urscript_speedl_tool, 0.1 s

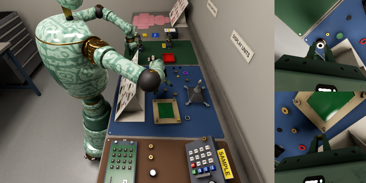R 85 761 736, 0 100 0, -51 1 -86, 15. L -83 703 1105, -1 100 0, 54 0 -84, 28. Base. Camera 848, -4 71 70, 100 5 0

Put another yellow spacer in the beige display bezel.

speedl(in_tool([0.007, 0.043, 0.053, 0.00, 0.00, 0.00]), a=5) # right
rq_move(231) # right
speedl(in_tool([0.032, 0.092, 0.190, -0.02, 0.01, 0.11]), a=5) # left
rq_move(189) # left
set_base([0.000, 0.000, 0.00])
